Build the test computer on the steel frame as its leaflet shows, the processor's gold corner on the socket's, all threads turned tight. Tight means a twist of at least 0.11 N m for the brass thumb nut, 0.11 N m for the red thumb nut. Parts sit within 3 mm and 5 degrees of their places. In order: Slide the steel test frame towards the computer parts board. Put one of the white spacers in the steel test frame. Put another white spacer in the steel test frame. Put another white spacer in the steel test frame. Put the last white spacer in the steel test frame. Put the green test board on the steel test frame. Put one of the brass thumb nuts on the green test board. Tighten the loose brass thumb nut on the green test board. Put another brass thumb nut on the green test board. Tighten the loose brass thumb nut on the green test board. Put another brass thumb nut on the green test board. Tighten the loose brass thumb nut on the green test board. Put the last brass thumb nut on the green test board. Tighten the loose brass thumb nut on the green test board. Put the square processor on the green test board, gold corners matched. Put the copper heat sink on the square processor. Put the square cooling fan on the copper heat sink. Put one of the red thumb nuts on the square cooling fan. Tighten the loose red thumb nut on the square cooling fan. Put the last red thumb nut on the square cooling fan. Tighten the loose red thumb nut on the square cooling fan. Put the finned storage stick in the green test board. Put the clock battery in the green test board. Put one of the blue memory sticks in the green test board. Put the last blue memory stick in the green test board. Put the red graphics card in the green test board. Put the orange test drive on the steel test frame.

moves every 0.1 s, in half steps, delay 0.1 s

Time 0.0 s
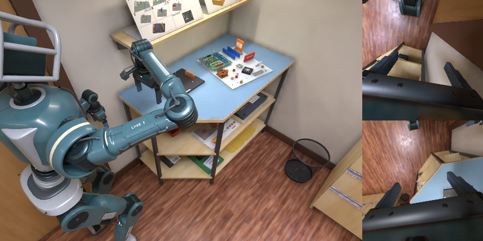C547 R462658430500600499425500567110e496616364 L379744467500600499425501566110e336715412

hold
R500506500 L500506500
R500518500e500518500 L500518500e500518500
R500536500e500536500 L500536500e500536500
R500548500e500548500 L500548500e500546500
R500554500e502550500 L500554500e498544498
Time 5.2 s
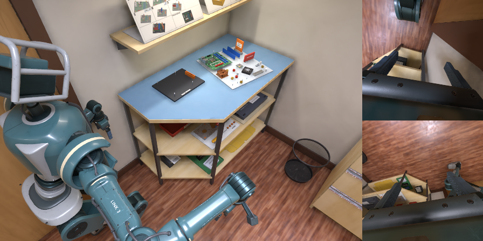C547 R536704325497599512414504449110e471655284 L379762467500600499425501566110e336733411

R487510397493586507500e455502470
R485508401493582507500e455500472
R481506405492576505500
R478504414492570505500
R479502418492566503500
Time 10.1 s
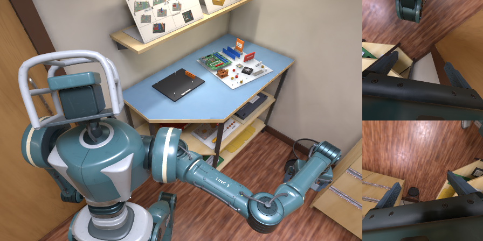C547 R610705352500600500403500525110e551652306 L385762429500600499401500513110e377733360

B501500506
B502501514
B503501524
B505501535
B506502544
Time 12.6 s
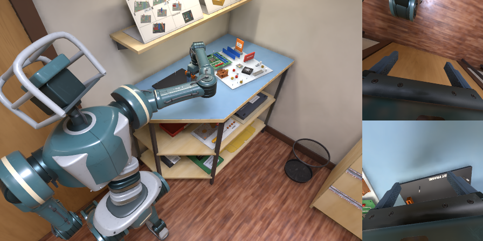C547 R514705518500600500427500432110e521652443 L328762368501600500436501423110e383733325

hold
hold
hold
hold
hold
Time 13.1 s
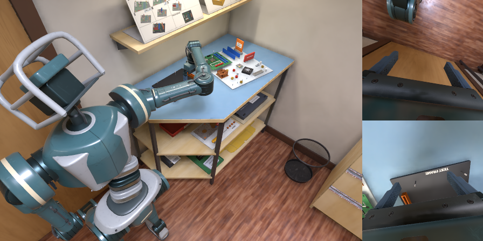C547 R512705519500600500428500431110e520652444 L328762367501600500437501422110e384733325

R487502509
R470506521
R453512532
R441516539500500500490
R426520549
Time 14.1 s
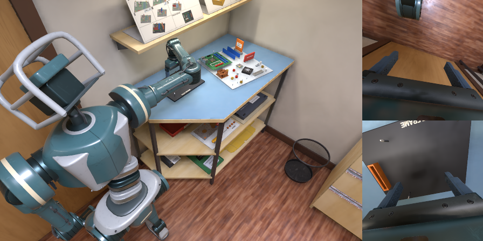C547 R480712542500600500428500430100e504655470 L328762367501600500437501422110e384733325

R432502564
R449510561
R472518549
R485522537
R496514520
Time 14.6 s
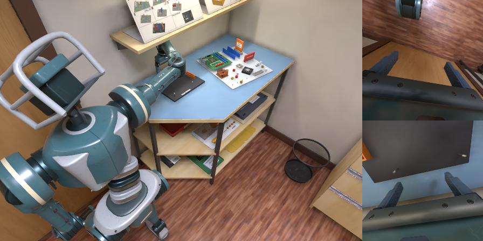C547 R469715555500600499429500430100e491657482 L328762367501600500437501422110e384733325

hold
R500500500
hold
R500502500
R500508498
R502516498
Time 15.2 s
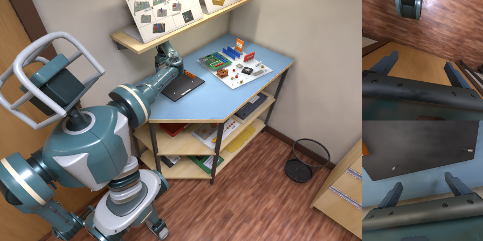C547 R468716556500600500429500430100e488657484 L328762367501600500437501422110e384733325

R502524498
R500530500
R500534500
R500532500
R500520500
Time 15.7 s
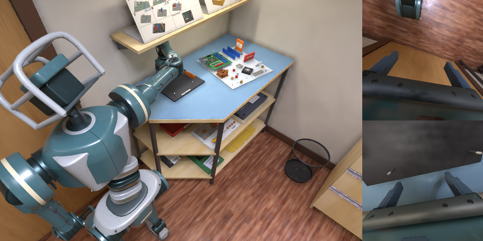C547 R468723556500600500429500430100e488658484 L328762367501600500437501422110e384733325

hold
hold
hold
R506500495
R511500491
R517500486
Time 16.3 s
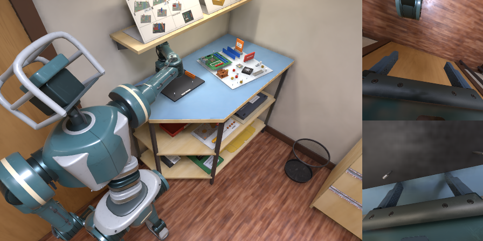C547 R469725556500600500429500430100e489658483 L328762367501600500437501422110e384733325

R520500480
R530500473
R537500467
R545500462
R553502459
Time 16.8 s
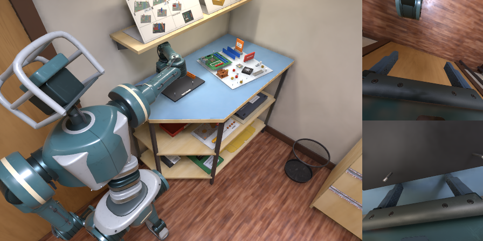C547 R469725554497600503429500429100e492657481 L328762367501600500437500422110e384733325

R560502456
R566502454
R570502454
R570502454
R570500454
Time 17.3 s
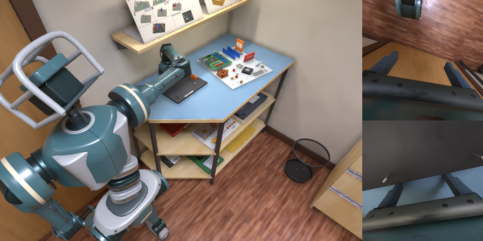C547 R473725549495600504430499428099e499655475 L328762367501600500437500422110e384733325

R570502454e530498475
R568502456
R568502456
R570500454
R570500454
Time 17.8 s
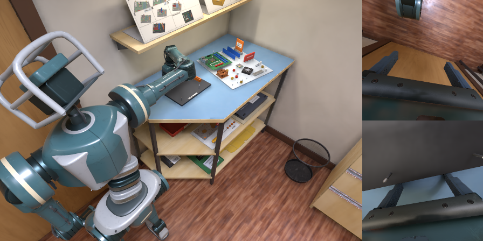C547 R478725545495600503431499428100e503655472 L328762367501600500437500422110e384733325

R568500454
R566500454
R568500454
R568502454
R570502452
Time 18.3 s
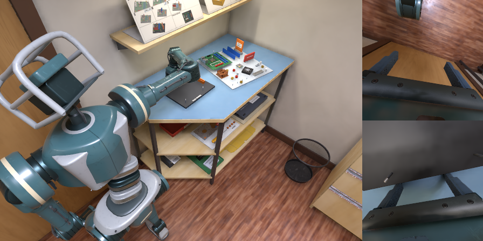C547 R485725540495600504431499428100e508653466 L328762367501600500437500422110e384733325

R568500452
R570500452
R568500452
R566500454
R566500452
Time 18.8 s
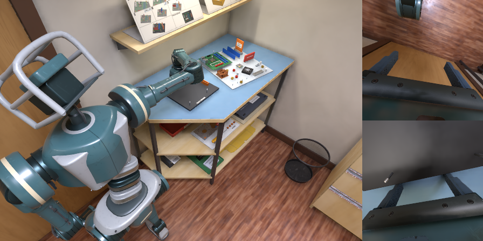C547 R490725535495600504431499428100e511651461 L328762367501600500437500422110e384733325

R568500452
R564500452e518496472
R557500459
hold
R544500472
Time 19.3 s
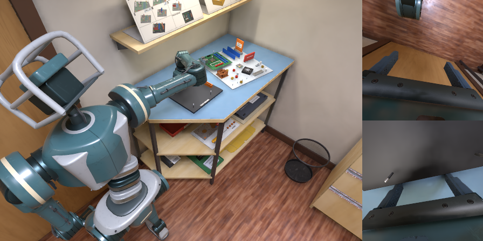C547 R495725531495600503431499428100e514651457 L328762367501600500437500422110e384733325

hold
hold
R525500486
R513502493
R500502502
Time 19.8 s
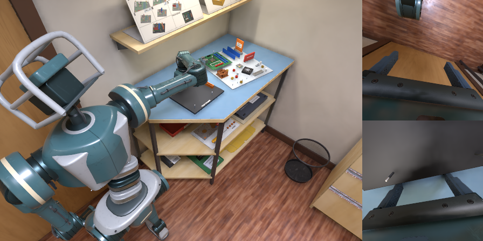C547 R497725530497600502431499428100e514651457 L328762367501600500437501422110e384733325

R493502507
R491500507
R492500505
hold
hold
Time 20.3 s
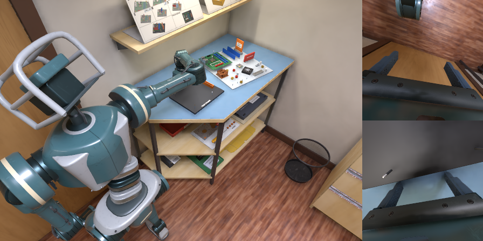C547 R495725531500600500429500430100e512651460 L328762367501600500437501422110e384733325

hold
hold
R500480500
R504460498
R517440488e514496477
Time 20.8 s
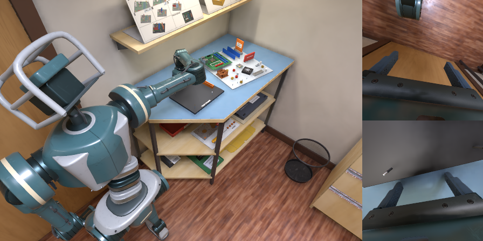C547 R495721531500600500429500430100e513650459 L328762367501600500437501422110e384733325

R532432481
R544432472
R549442467500500500460
R546468472500500500460
R532494481500500500460
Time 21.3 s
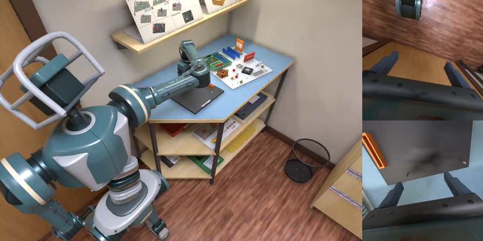C547 R506707524500600500429500430088e517647449 L328762367501600500437501422110e384733325

R517506490498500500460
R506502495500500500460
R502500500500500500460
R500500500
hold
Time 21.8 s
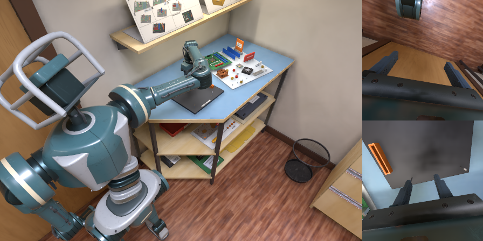C547 R508707523500600500429500430048e518647448 L328762367501600500437501422110e384733325

hold
hold
hold
B499499500
B496497501
B492494501
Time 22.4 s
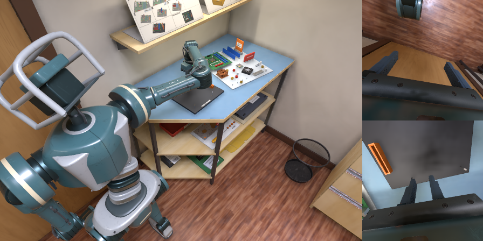C547 R508707523500600500429500430030e518647448 L328762367501600500437501422110e384733325

B488491502
B484487503
B480484504
B476480504
B472478505
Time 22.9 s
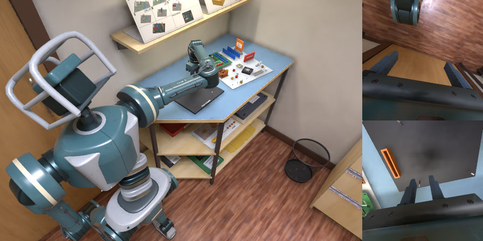C547 R518707524500600500430500429030e529647449 L340762366501600500438501422110e396733324

B468475506
B465472507
B462470507
B460468507
B457466508
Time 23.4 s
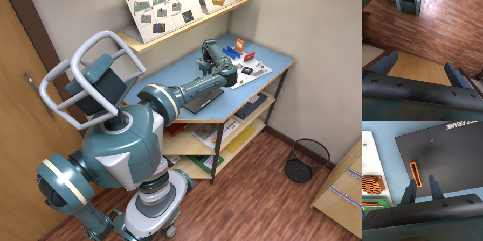C547 R538707526500600500431500427030e551647451 L364762364501600500440501420110e421733323

B455463508
B453462509
B451461509
B450460509
B449459509
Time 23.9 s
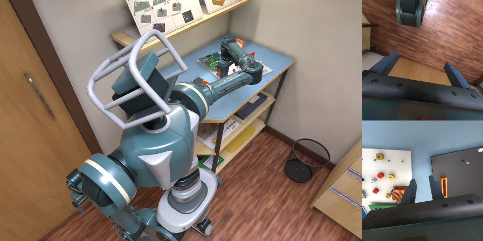C547 R562707529500600500434500425030e573647455 L392762362501600500442501418110e447733323

B448458510
B448459510
B448458510
B449459509
B449459509
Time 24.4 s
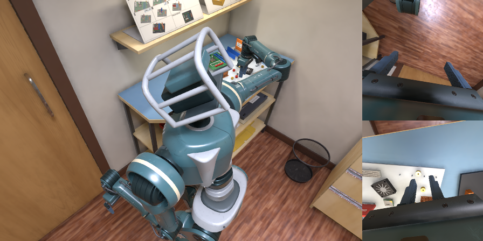C547 R593707534500600500436500423030e611647461 L430762361501600500445501416110e490733324

B451461509
B452462509
B454463508
B456465508
B458466508
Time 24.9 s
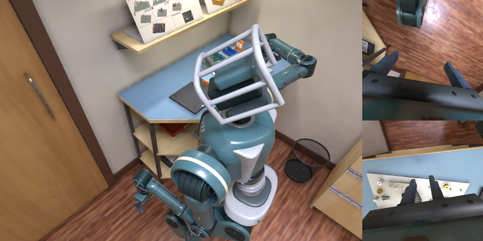C547 R617707539500600500439500421030e634647466 L459762361501600500448500415110e517733326

B461468508
B464471506
B467474506
B471477505
B474480505
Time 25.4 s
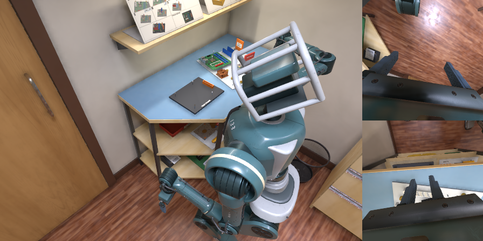C547 R638707544500600500441500419030e657647471 L484762362501600500450500414110e543733328

B478483504
B482485504
B486488503
B490492502
B494496501
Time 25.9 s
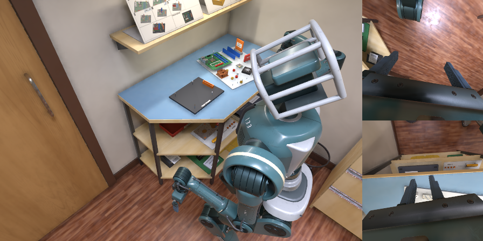C547 R648707546500600500442500419030e669647474 L497762363501600500451500413110e558733330

B497498500
B498496502
B497491505
B496484509
B494478512
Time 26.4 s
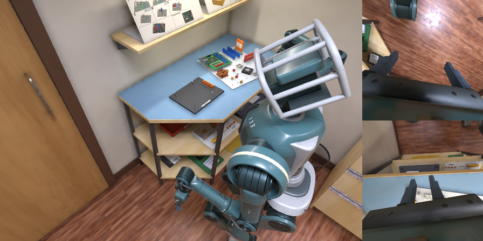C547 R649707549500600500443500418030e672647478 L501762364501600500452501412110e563733332

B492474515
B490470517
B489467519
B489464521
B488463522
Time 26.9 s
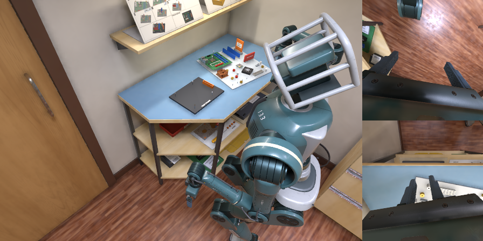C547 R650707565500600500448500414030e678647495 L514762370501600500458501409110e578733342

B488462522
B488463521
B489464521
B490466520
B491468518
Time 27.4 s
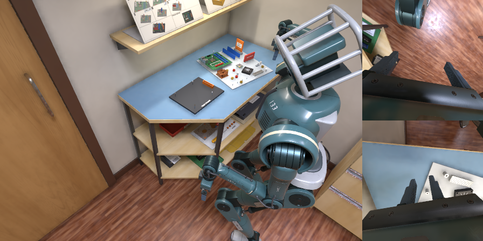C547 R650707581500600500454500411030e682647511 L527762377501600500464501407110e592733353

B491472515
B492477513
B494482511
B496488508
B498493504
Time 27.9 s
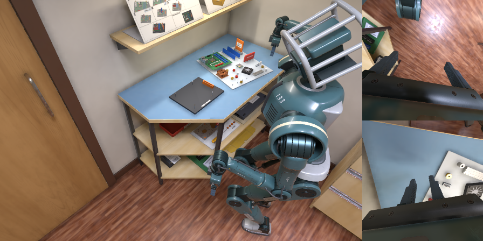C547 R649707594500600500459500409030e685647527 L537762383501600500469500405110e605733364

hold
hold
hold
hold
hold
R490500497500492500500
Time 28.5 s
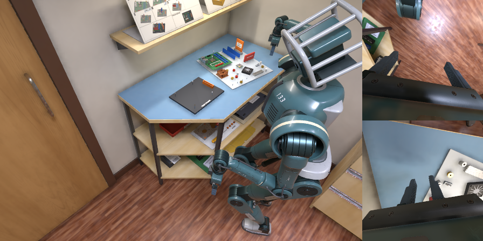C547 R649707594500600500459500409030e685647528 L538762384501600500469501405110e605733364

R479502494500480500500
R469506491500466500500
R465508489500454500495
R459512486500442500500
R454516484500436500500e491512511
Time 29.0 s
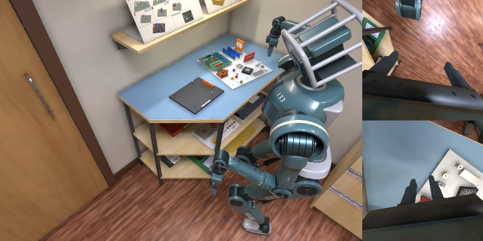C547 R642708592500600500485500401025e684647529 L538762384501600500469501405110e605733364

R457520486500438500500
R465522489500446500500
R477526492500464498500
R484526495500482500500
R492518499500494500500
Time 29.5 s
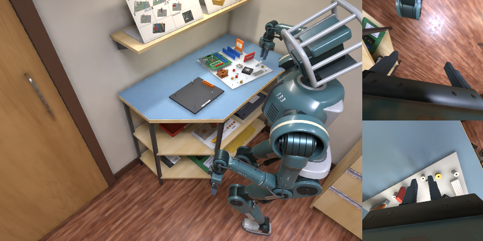C547 R634713589500600499529499404025e682649532 L538762384501600500469501405110e605733364

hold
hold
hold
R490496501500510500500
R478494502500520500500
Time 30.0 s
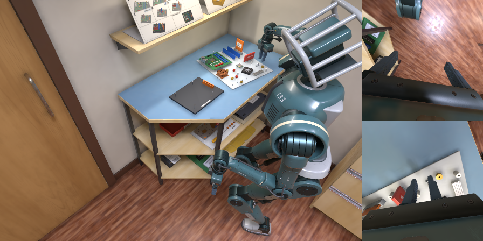C547 R633716589501600499531499405025e681649533 L538762384501600500469501405110e605733364

R466494505500534500500
R460494506500544500500
R454496506500550500500e474508520
R456500506500550500500e476512518
R464506503500540500500
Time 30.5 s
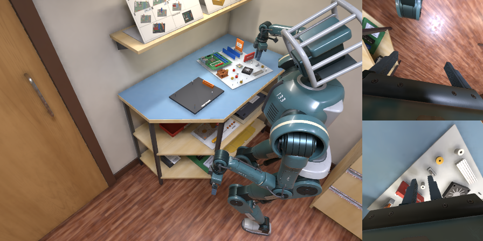C547 R623714590501600500496500400025e675650537 L538762384501600500469501405110e605733364

R474510502500526500500
R486508501502512502500
R494504501
R500500500500500500500
hold
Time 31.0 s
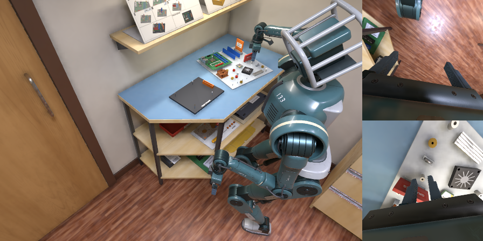C547 R618716590500600500480500402025e673651539 L538762384501600500469501405110e605733364

hold
R498514502
R496528502
R498532502
R500524500
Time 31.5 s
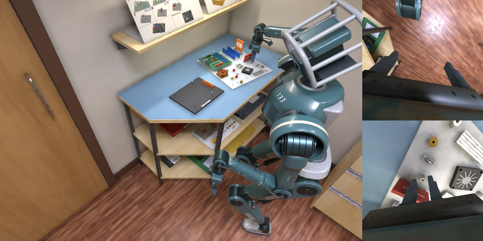C547 R618720591500600500480500402025e671651540 L538762384501600500469501405110e605733364

hold
R498504500
hold
R500500500500500498481
hold
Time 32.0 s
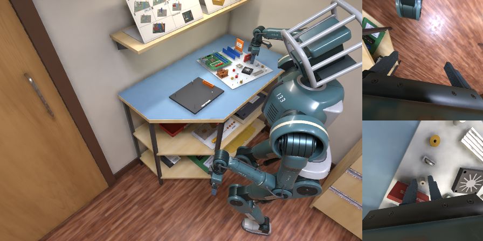C547 R618722591500600500480500402024e671651540 L538762384501600500469501405110e605733364

R500500500500500500500
hold
hold
hold
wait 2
R498480498
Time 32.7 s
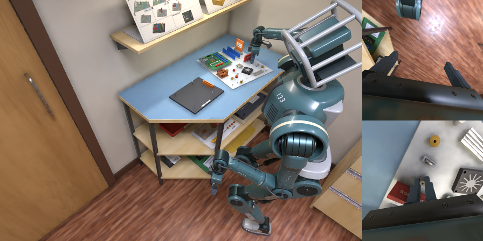C547 R618722591501600500480500402011e671651540 L538762384501600500469501405110e605733364

R495460494
R482448478500492500500
R462448457500480500500
R440458435500462500500
R426474416498448500500e487508509
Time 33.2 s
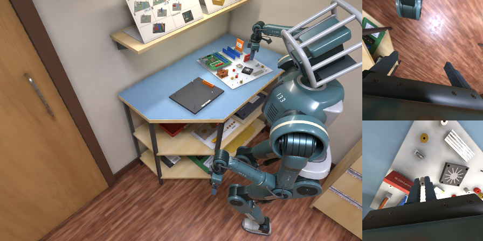C547 R611710583501600500494500400011e672650539 L538762384501600500469500405110e605733364

R415488405498442500500e479512514
R413494403500440500500e464512521
R413498401500440500500e456512524
R413500403498440500500
R413500401498440500500
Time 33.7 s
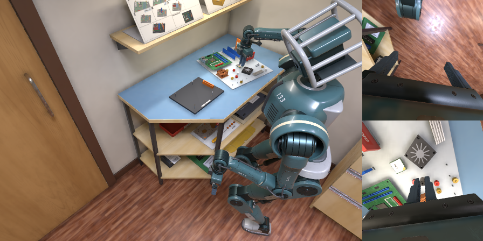C547 R589709558501600500546500411011e662653545 L538762384501600500469500405110e605733364

R411498402498440500500
R413498403500440500500
R413500403500440500500
R413500403500440500500
R413498403498440500500e386516510
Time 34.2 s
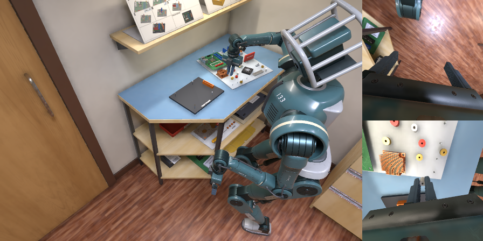C547 R568708535501600500582499443011e644657550 L538762384501600500469500405110e605733364

R413498403498442500500e382508501
R415498407500444502500e383510491
R426502416500448502500
R437504429498456500500
R453508446498470500500
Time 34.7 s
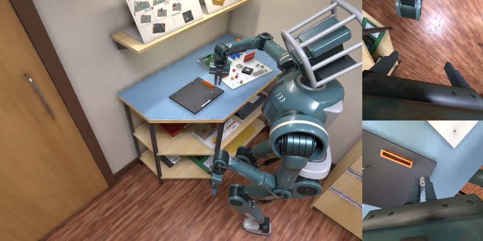C547 R547708511501600500600499491011e614661550 L538762384501600500469500405110e605733364

R464510461500482500500
R482508480
hold
hold
hold
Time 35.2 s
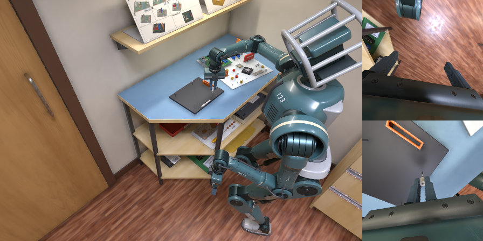C547 R541710504501600500600499502011e603663546 L538762384501600500469500405110e605733364

hold
R498504502
R498508504
R500510504
R500510502
R500512500
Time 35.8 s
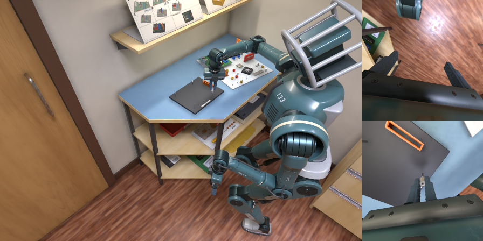C547 R541712505501600500600499502011e603664546 L538762384501600500469501405110e605733364

R500512498
R500512500
R500512500
R500510502
R500508504
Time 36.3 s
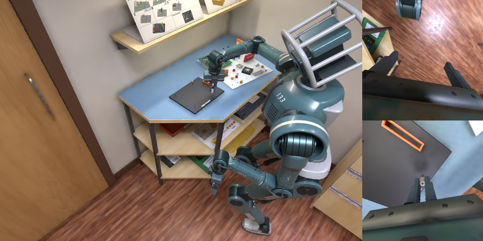C547 R541715505501600500600499502011e603665546 L538762384501600500469501405110e605733364

R500506500500500502500
R500504496
hold
R500502500
R500504502
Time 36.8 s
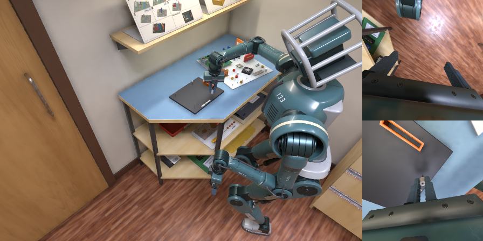C547 R541716505500600500600500502011e604665546 L538762384501600500469501405110e605733364

R500508502
R500510500
R500510500
R500510500
R500510500
